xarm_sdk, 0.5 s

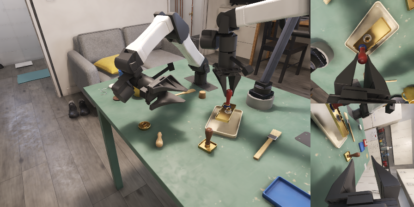R 357 -49 131, -37 90 -23, 0 25 97, 45. L 185 -7 103, -3 6 -100, 88 -47 -5, 21. Camera 713 426 450, -40 -76 -51, -87 49 -5
right.set_servo_cartesian([356.5, -48.9, 131.3, 103.5, -5.4, -158.8])
right.set_gripper_position(514)
left.set_servo_cartesian([184.8, -7.0, 103.2, -176.9, -2.0, 62.0])
left.set_gripper_position(239)

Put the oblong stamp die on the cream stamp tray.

right.set_gripper_position(511)
left.set_servo_cartesian([181.1, -8.1, 79.5, -178.7, -3.1, 61.8])
left.set_gripper_position(126)
